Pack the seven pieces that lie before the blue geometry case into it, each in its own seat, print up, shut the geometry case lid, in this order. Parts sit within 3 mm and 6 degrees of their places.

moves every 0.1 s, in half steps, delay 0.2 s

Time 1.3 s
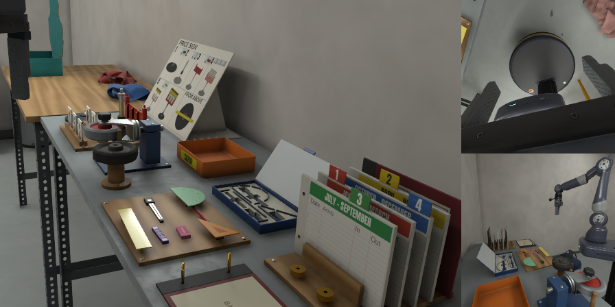C518 R431536387499600500472500404110e362448427

hold
B505502500
B516508500
B530516500
B540522500
B543524500
B539521500
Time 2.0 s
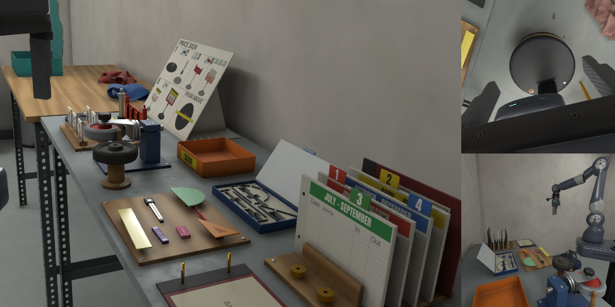C518 R440535389500600500472500404110e369448428

B528515500
B514507500
hold
R493498498
hold
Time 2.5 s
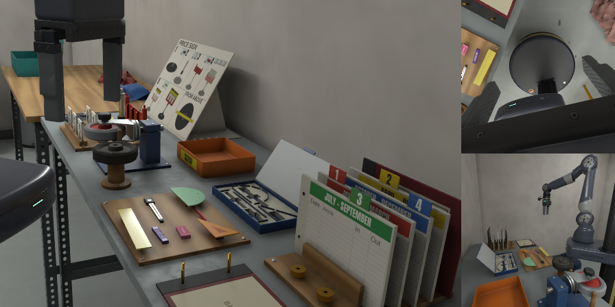C518 R458536393499600500472500404110e388448432

hold
hold
hold
R501508518500506500460
R503520541500512500460
R506532565500520500460
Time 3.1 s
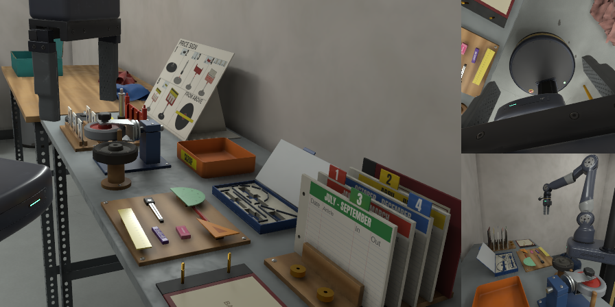C518 R457536392499600500472500404110e388448432

R509542583500526500460
R510546595500528500460
R510548599501530498460
R509548597501530498460
R510550599502530499468
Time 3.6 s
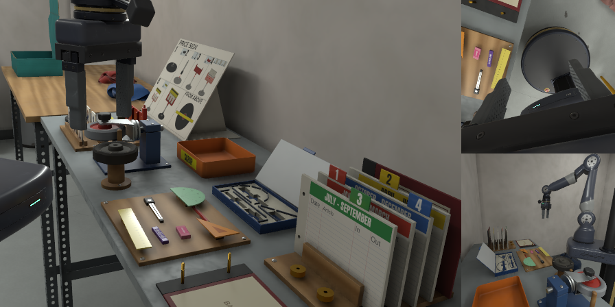C518 R459545411499600500454499411074e387448433

R512550601502530499500
R510552599502530499500
R508556595502530499500
R510560593502530499500
R511566588502526499500
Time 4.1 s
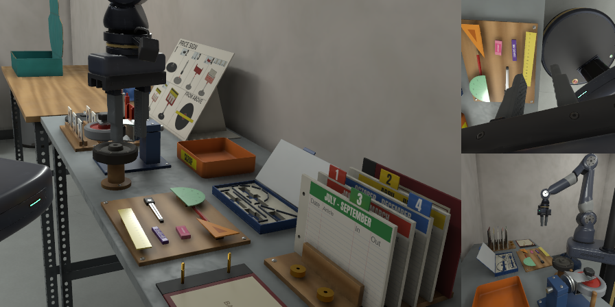C518 R462558437499600499431499428033e394449435

R509570583502524499500
R510576578502524499500
R510578572502522499500
R508582566502520499500
R506578557501516498500
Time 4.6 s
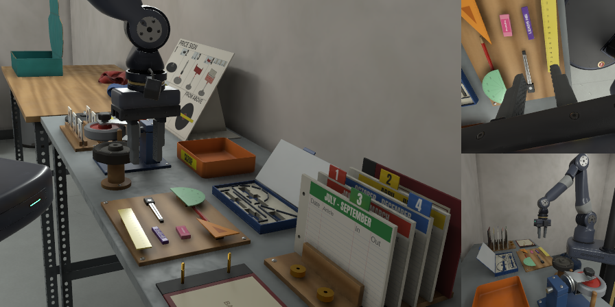C518 R465577461499600499415499447033e412453444

R505560540501512498500
R503538524502508499500
R501518512
hold
hold
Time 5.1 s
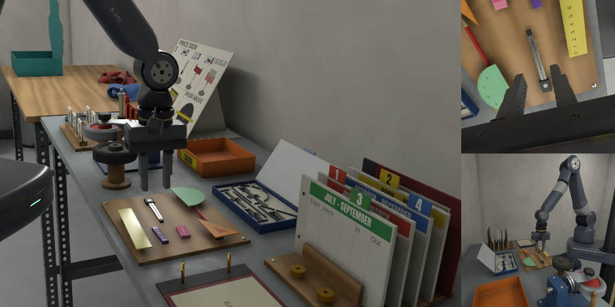C518 R466595474500600500409500459033e427462456

hold
hold
hold
R497498497
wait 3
R498516499500500500486
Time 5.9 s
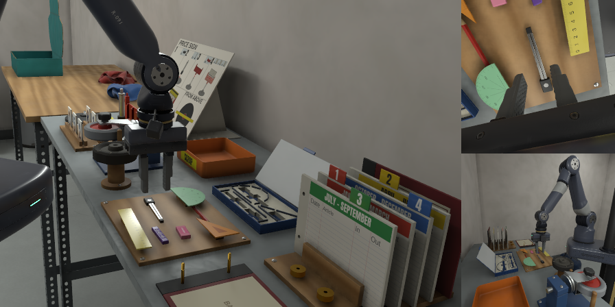C518 R466595475500600500409500459033e428462456

R498532499
R498542499
R498544499
R498534499
R498518499
hold
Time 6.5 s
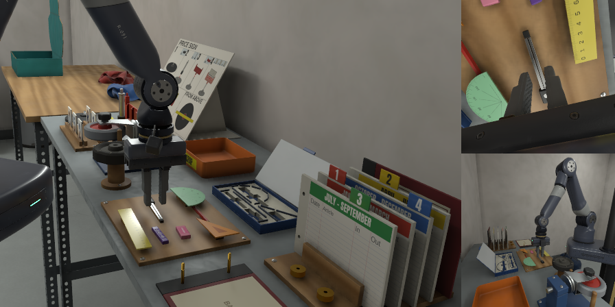C518 R466604475500600500409500459019e434467459

hold
R499500498500500500489
hold
hold
hold
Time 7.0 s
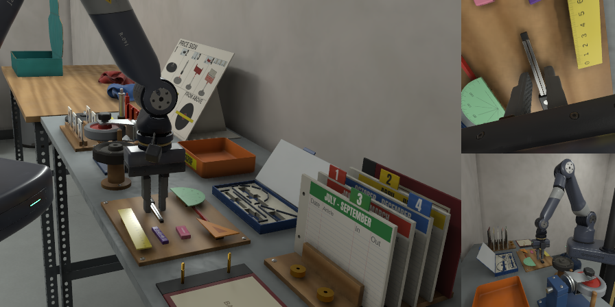C518 R465606475500600500409500459018e436469460

hold
R498498499502500499497
hold
R499498498
hold
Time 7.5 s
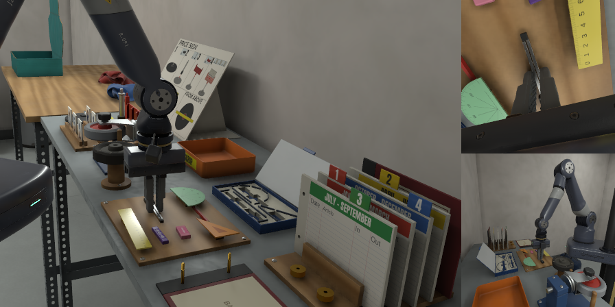C518 R465606475500600500409500459008e436469460

R499496498
R502480499
R509464504
R536466517500498500500
R567476531500496500500
R584488539500496500500
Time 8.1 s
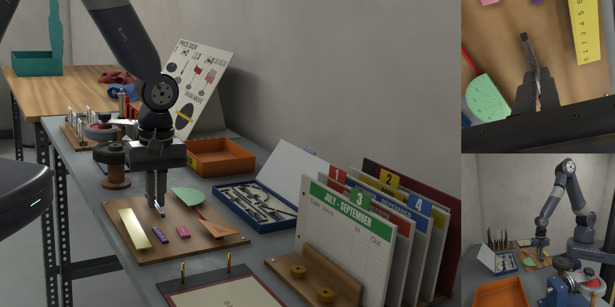C518 R467602475500600501409500459008e433467459

R591494541500496500500
R593498542500496500500
R595498542500496500500
R593498542500494500500
R591498543
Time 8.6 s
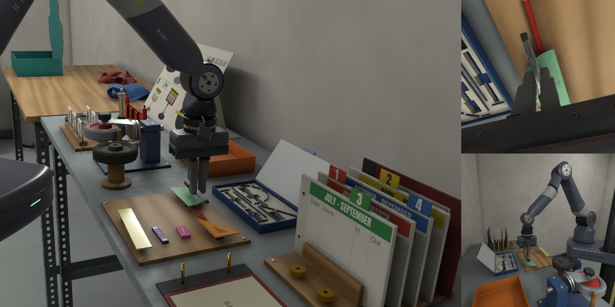C518 R489599485499600500410499456008e441474462

R586502540501496498500
R576508534501496498500
R550516523
R524522512
R507514504
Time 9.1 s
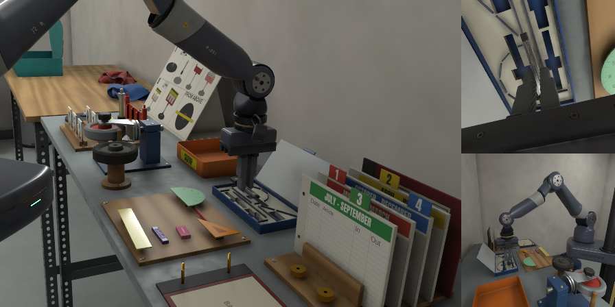C518 R513600496499600500412499452008e452489467

R500504500
hold
hold
hold
hold
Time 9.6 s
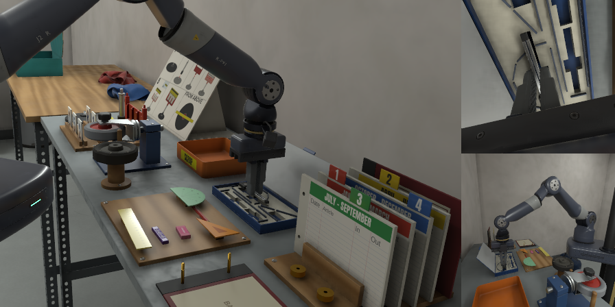C518 R516604498499600500412500452008e455493468

R498502501
R496506501500504500500
R496508501
R498506501
hold
R498500499
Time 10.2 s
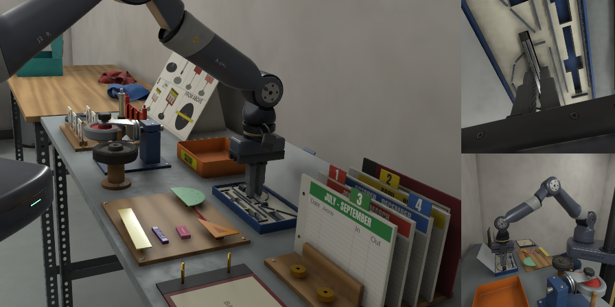C518 R516605498499600500411500453008e455494469

hold
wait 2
R498500499500500500504
hold
R498498499
hold
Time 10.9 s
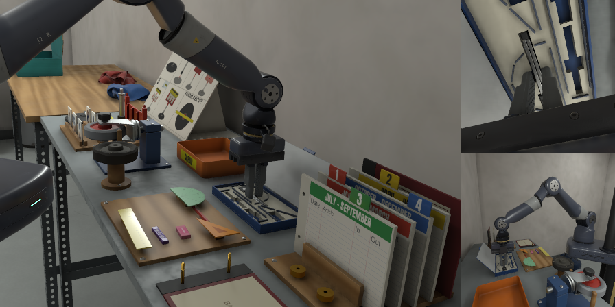C518 R516606498499600501411500454012e455495469

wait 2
R499488498
R496476495
R482468480
R464468460500500500517
R445478439
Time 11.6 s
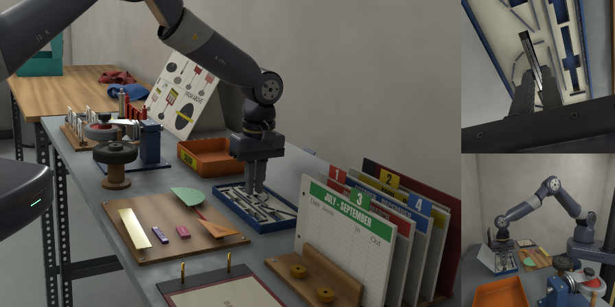C518 R515603498499600500411500454012e454493468

R435490425
R429498418
R426498417
R429498418
R429498418
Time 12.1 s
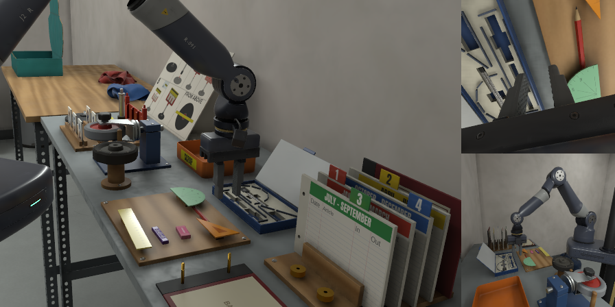C518 R499599480500600501411500454029e447479460

R429498418498498501500
R429498418
R432500422
R439500430
R454502449
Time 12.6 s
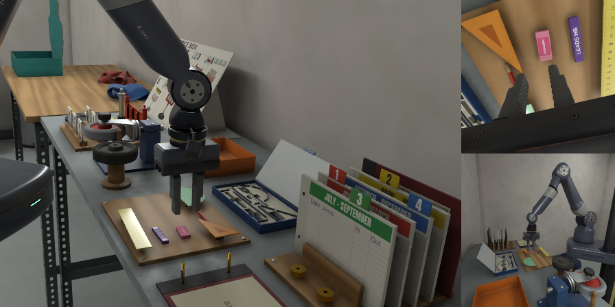C518 R481599458500600500412500453029e439468449

R470504467
R485504484
hold
hold
hold
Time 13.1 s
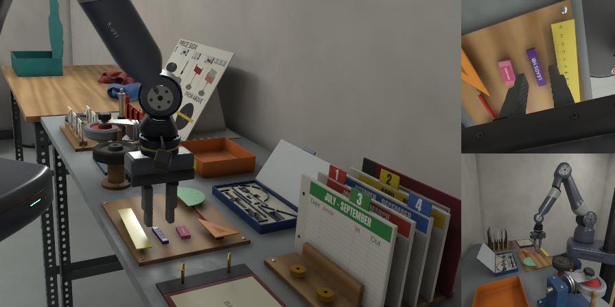C518 R472600448499600500412500453029e435464442

hold
R500516500500500500493
R502530499
R502530499
R500520500
hold
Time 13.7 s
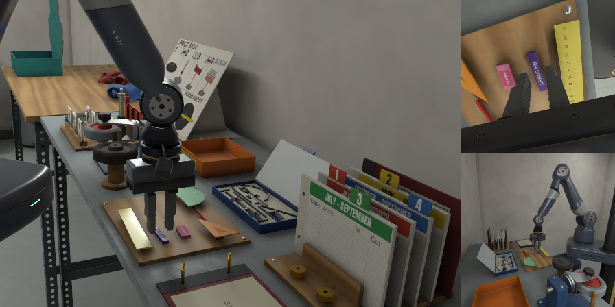C518 R472604448499600500412499453022e438467443

hold
R498498499500500500487
hold
hold
hold
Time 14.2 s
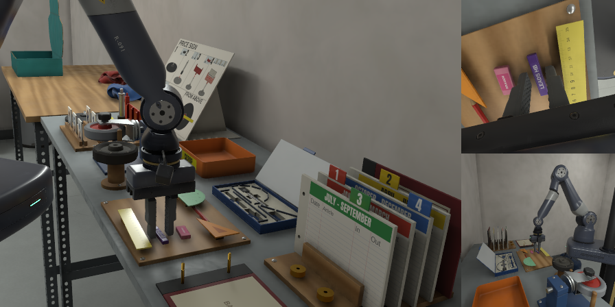C518 R472606448499600500412499453017e440468443

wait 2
R500484500500500500497
R507468504
R530464518
R554474535
R573486544
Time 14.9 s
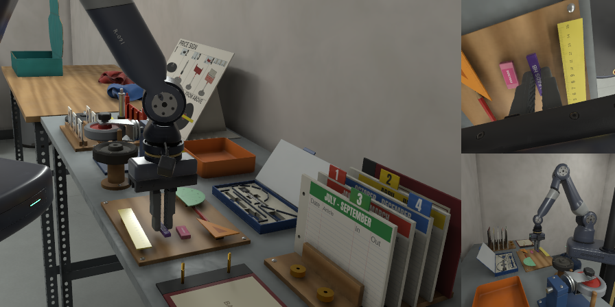C518 R474601449499600500412499453011e438467443

R580494548500498500500
R581498550
R579498550
R581498552
R578500548502498499500
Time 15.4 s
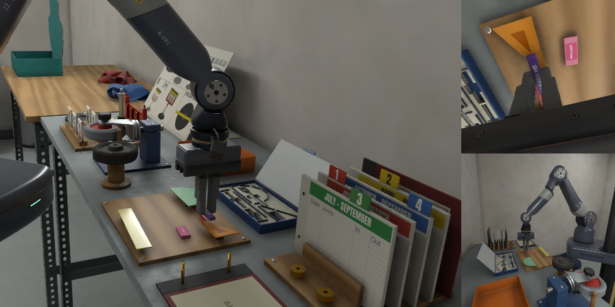C518 R494599462499600499412499452011e443472449

R573504544
R563510538
R541516526
R520520511
R504514501
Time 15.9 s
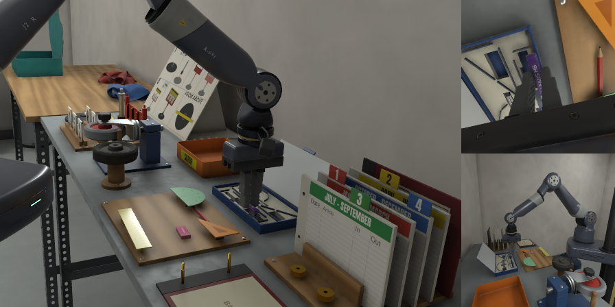C518 R514601474498600500413499451011e453484455

hold
hold
hold
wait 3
R496498499
hold
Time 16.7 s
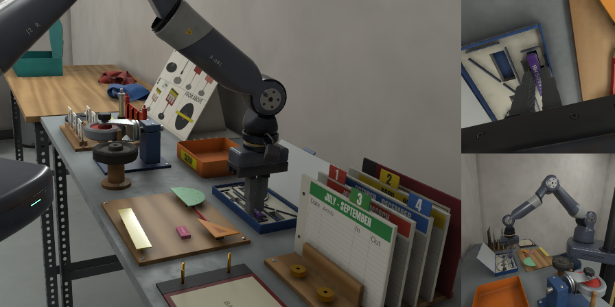C518 R515604475499600500413499451011e455487456

R498498501
hold
hold
R499500498500502500500
R499502498500504500500
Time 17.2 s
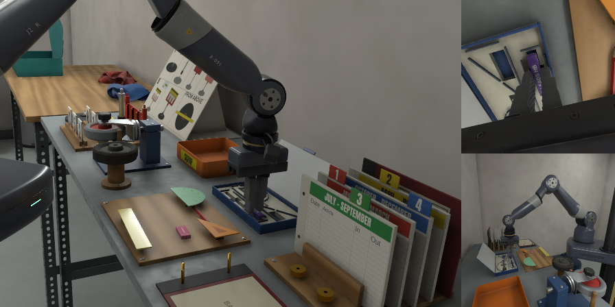C518 R515604475499600500413499451011e455487456

R499504498
R499504498
hold
hold
hold
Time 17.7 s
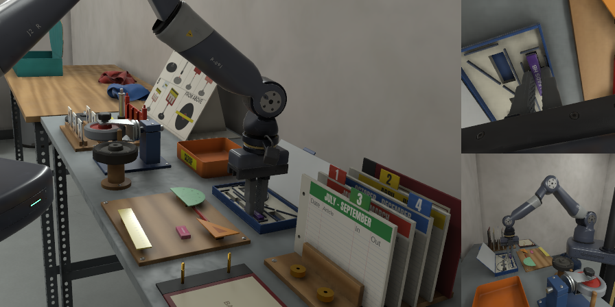C518 R515605475499600500412499453011e456488456

hold
hold
R498498501500500500503
hold
hold
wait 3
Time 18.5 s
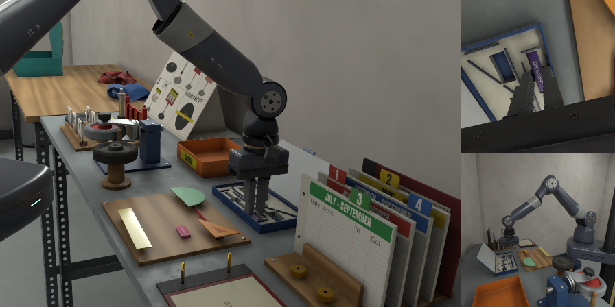C518 R515605475499600500412499453014e456488457

R498488499
R495476495
R477472484499502498500
R456476471500504500522
R435484456500506500500
R423492447500508500500
R417496443500508500500
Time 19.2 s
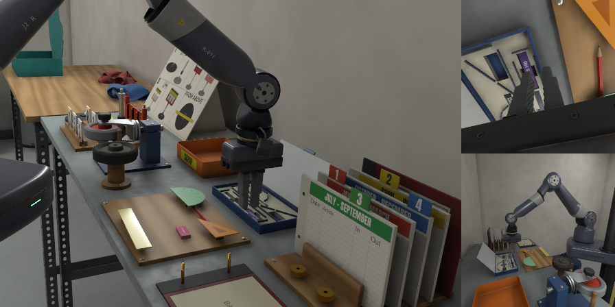C518 R511600472499600500411499454015e452482454

R417498443500508500500
R421498448500508500500
R431498453500508500500
R450502464
R468504476498502501500
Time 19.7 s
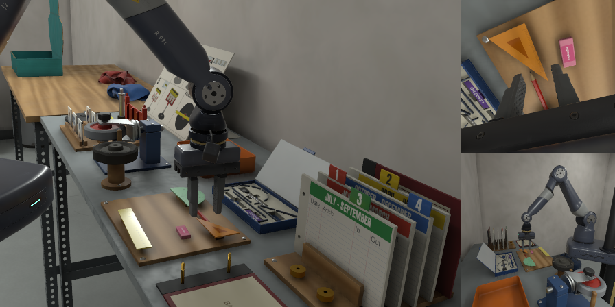C518 R490599458499600500408500461036e442470447

R485502490
R495500497
hold
hold
hold
hold
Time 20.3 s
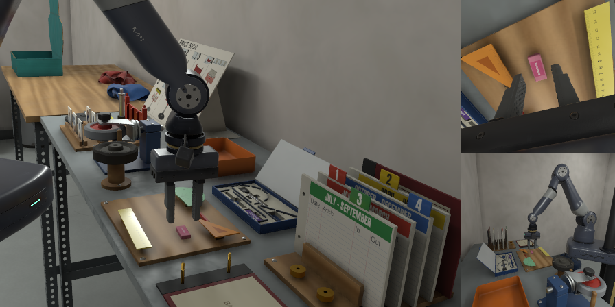C518 R482600452499600499407499463036e439468445

R499514498500502500492
R499530498
R499530498
R500518500
R498508501
hold
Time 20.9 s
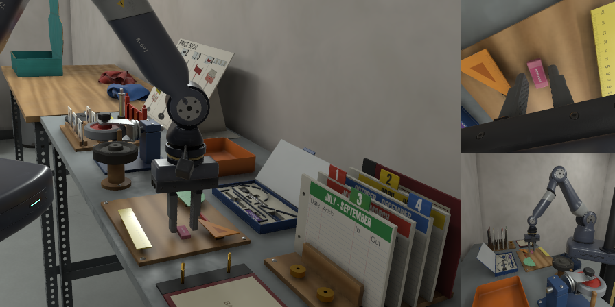C518 R482605452499600499407499464028e443471445

hold
R499498498502498499486
hold
R498498499500500500500
hold
hold
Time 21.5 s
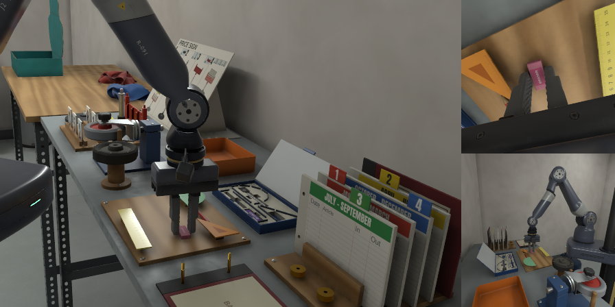C518 R482606452499600500407499463018e443471445

hold
R502482499
R507466502
R529466515500498500500
R556476530500494500500
R574486539500494500500
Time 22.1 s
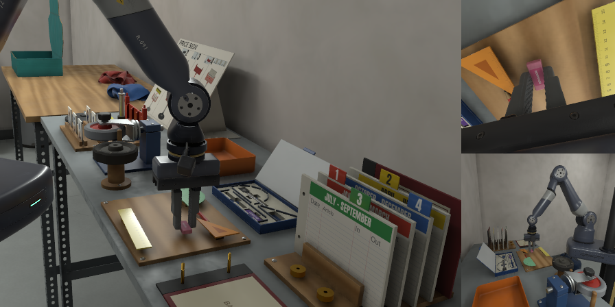C518 R483602453499600500407499463017e441469445

R580494542500494500500
R585498542500492500500
R583498543500492500500
R583498545502492499500
R581500543501492498500
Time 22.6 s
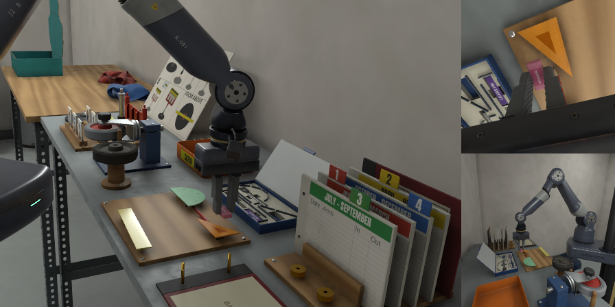C518 R502599463498600499409498458017e448476450

R576504539501492498500
R566508533500494500500
R543516521
R520522511
R505514503501500498500
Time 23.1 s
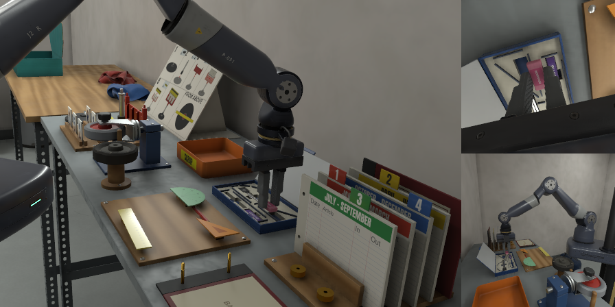C518 R524600474498600499413498452017e458491455

hold
hold
hold
hold
R496500499500502500500
R496504499500504500500
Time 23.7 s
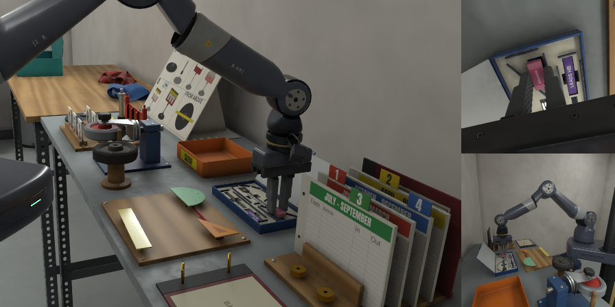C518 R527603475499600500413499451017e460495456

R498506499
R498504499
R499502498
hold
R498498499
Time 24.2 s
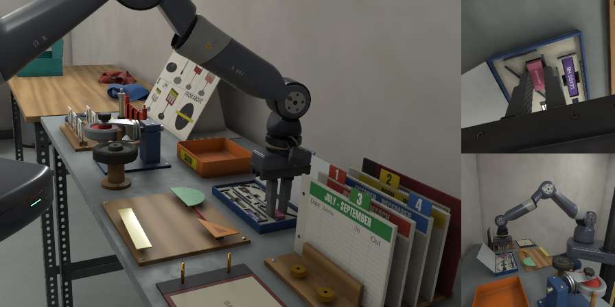C518 R526605475499600500412499453017e460496456

hold
hold
hold
R498498499500500500510
R498498499500500500504
hold
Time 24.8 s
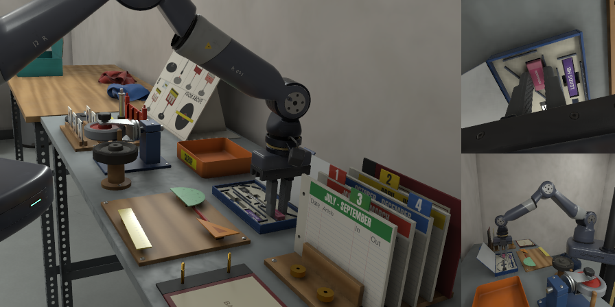C518 R526605475499600500412499453017e461496456

hold
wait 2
R499486498
R494476500
R469472509
R441474519500500500540
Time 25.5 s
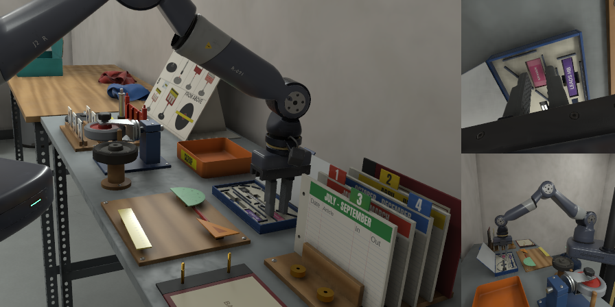C518 R526604475499600499412499453021e460495456

R416478528500498500540
R401488530500498500539
R393492535
R393492535
R397492532
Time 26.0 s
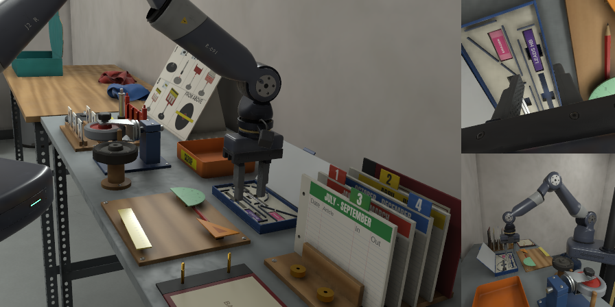C518 R510599481499600499412499452045e451483459

R406494529
R429498522502498501500
R454502513
R478504504
R492500502500500500500
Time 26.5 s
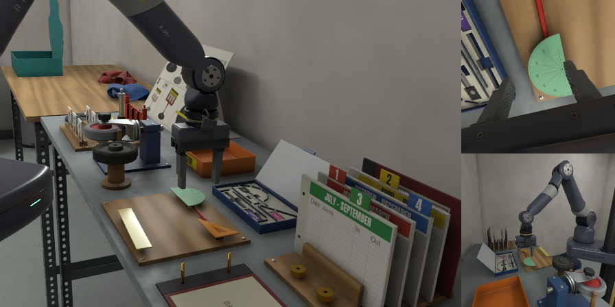C518 R485597489499600500413499452066e438472464

hold
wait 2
R499500498
R501500498
R501500498
R499500498
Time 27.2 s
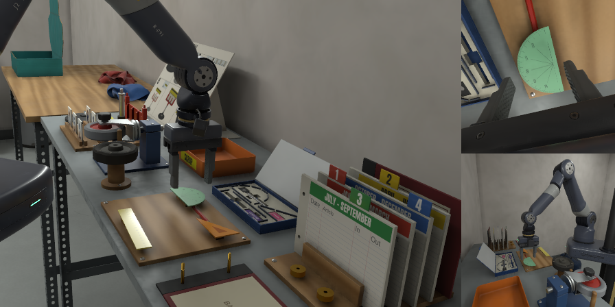C518 R482598490499600500413499451066e437472464

hold
hold
R498516499
R496530499
R496528499
R498518501
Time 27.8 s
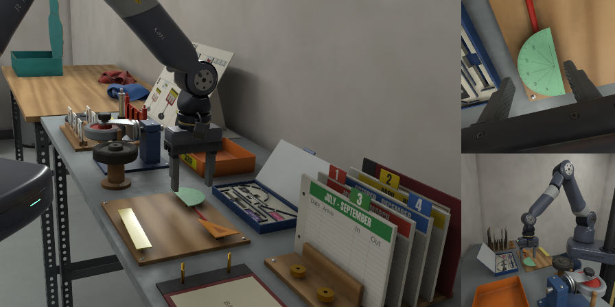C518 R482600490499600500413499451066e438473465

hold
R499502498
R499498498500502500486
hold
hold
